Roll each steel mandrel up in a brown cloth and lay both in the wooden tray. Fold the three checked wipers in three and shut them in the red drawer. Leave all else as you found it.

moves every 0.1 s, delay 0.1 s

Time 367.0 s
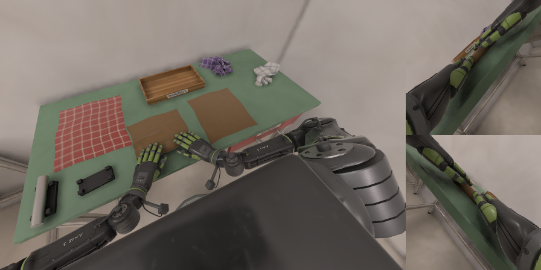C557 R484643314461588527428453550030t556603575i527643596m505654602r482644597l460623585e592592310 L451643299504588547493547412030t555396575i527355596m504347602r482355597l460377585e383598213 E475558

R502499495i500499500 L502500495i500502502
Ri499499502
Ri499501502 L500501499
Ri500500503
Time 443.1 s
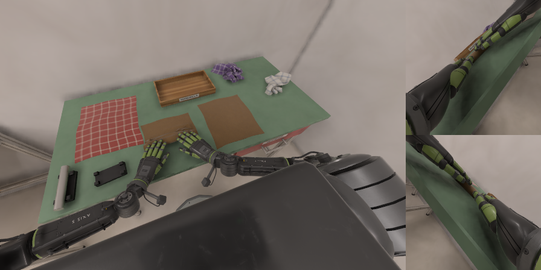C557 R484653321463588531433452556030t555604575i527643597m505654601r482645597l460623585e594608286 L450652308508588547485547413030t555396574i527356597m505346602r483355597l460377585e379595227 E480558

R500502500499500499500
Lr499501502
hold
hold
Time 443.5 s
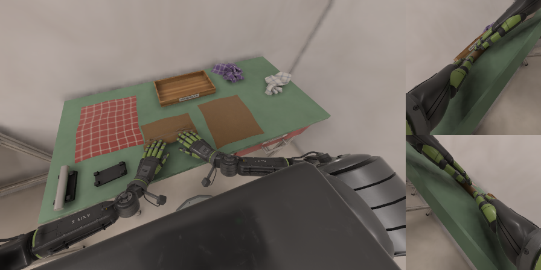C557 R484653321463588531433452556030t555604575i527643597m504653602r482645597l460623585e594608286 L450652308508588547485547413030t555396574i527356597m504346602r482355597l460377585e379595227 E480558

Lr500501500
Lr500499499
Rr501498503 Lr500501500
hold
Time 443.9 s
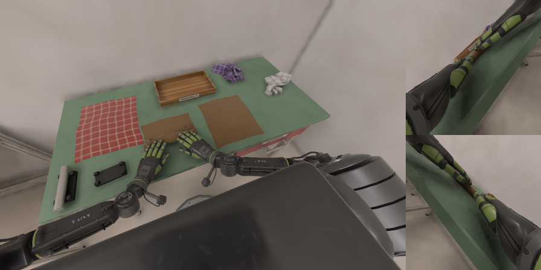C557 R484653321463588531433452556030t555604575i527643597m504653602r482645597l460623585e594608286 L450652308508588547485547413030t555396574i527356597m504347602r482355597l460377585e379595227 E480558

Rm501496504 Lr501501500
hold
Rr500498502 Lm500502502
Rm501496505r500498503 Lr500500501
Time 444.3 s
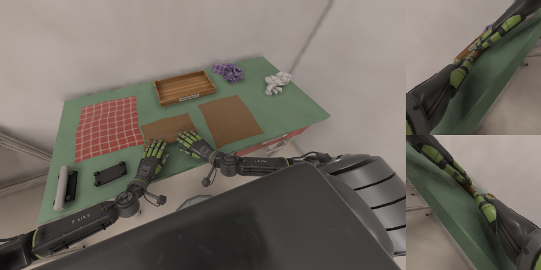C557 R484653321463588531433452556030t555604575i527643597m504653602r483645598l460623585e594608286 L450652308508588547485547413030t555396574i527356597m504346602r482355597l460377585e379595227 E480558

Rr500498502
Rr500497503
hold
hold
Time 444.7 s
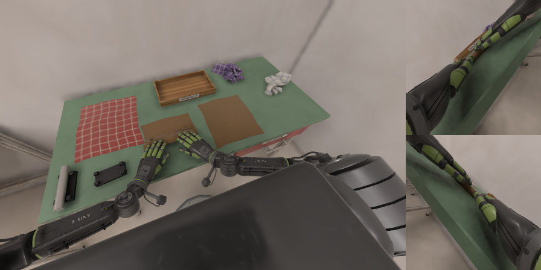C557 R484653321463588531433452556030t555604575i527643597m504654602r483645598l460623585e594608286 L450652308508588547485547413029t555396574i527356597m505347602r482355597l460377585e379595227 E480558

hold
hold
Rm501496504
hold
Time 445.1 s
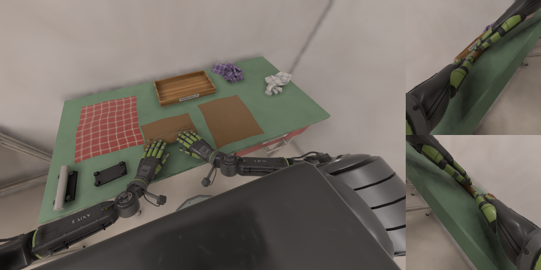C557 R484653321463588531433452556030t555604575i527643597m504653602r483645598l460623585e594608286 L450652308508588547485547413029t555396574i527356597m505347602r482355597l460377585e379595227 E480558

hold
hold
Lm499502502
hold
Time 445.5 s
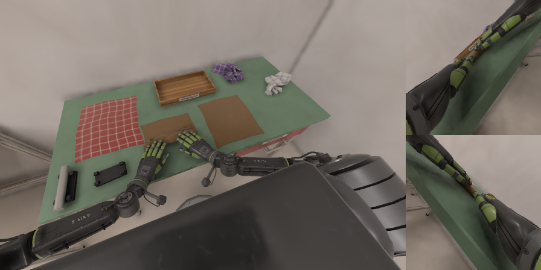C557 R484653321463588531433452556030t555604575i527643597m504653602r483645598l460623585e594608286 L450652308508588547485547413029t555396574i527356597m505347602r482355597l460377585e379595227 E480558

Rr500498502
hold
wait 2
Rm501496505
hold
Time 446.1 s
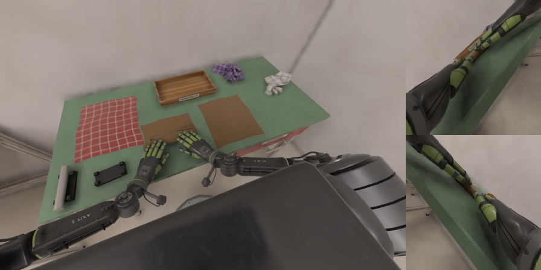C557 R484653321463588531433452556030t555604575i527643597m504653602r483645597l460623585e594608286 L450652308508588547485547413029t555396574i527356597m504347602r482355597l460377585e379595227 E480558

Rr499498503
Rm501496504
Rm501497504 Lm500501503
Rm501496504
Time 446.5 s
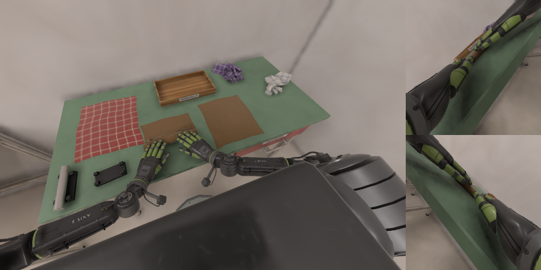C557 R484653321463588531433452556030t555604575i527643597m504654602r482645597l460623585e594608286 L450652308508588547485547413029t555396574i527356597m504347602r482355597l460377585e379595227 E480558

Rr500498502
Rm501495505
Rr500499501
Rr500497502
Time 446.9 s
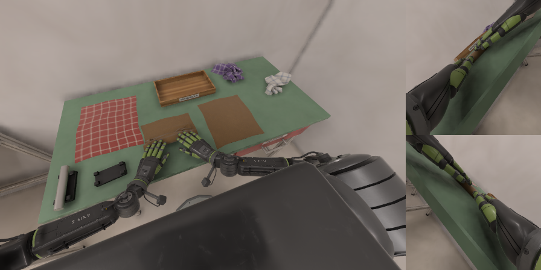C557 R484653321463588531433452556030t555604575i527643597m504654602r482645597l460623585e594608286 L450652308508588547485547413030t555396574i527356597m504346602r482355597l460377585e379595227 E480558

R501502499 Lm500501502
hold
Lm500502502
R500502500r500497504 L500501501m500502501
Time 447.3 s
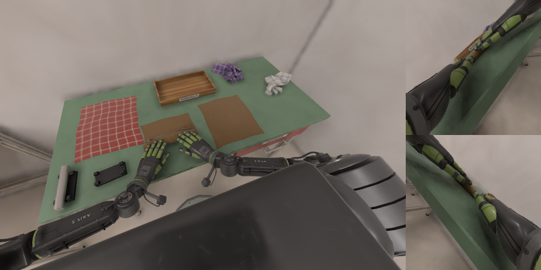C557 R484653321463588531433452556030t555604575i527643597m504654602r482644597l460623585e594608286 L450652308508588547485548413030t555396574i527356597m504346602r482355597l460377585e379595227 E480558

R499502503r500498503 L499501503m500500499
R499502505r500497504 L499502504m500499498
R499502505r500498503 L498502505m500500499
R499501505 L498502505m500500499
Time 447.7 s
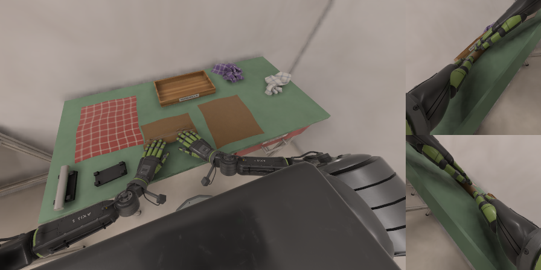C557 R484653322463588531433452556030t555604575i527643597m504654602r482645597l460623585e593608286 L449652309508588547485548414029t555396574i527356597m504347603r482355598l460377585e380595227 E480558

Lm500502500
R500502501r500498502
Rm500496504 Lm500502499
hold
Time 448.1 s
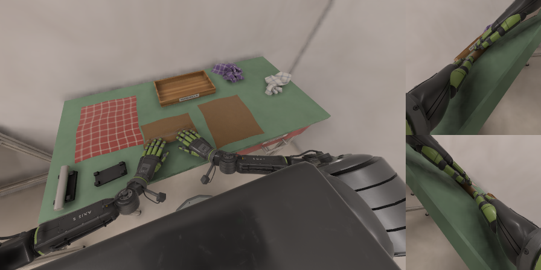C557 R483653323463588531433452556030t555604575i527643597m505653602r482644598l460623585e593608287 L449652310508588547485548413030t555396574i527356597m504346601r482355597l460377585e380595228 E480558

L500500501
R500501503 L499500504m500500501
R498501507 L497500507
R497501509m499496504r500499501 L497500509m500501502e499497508
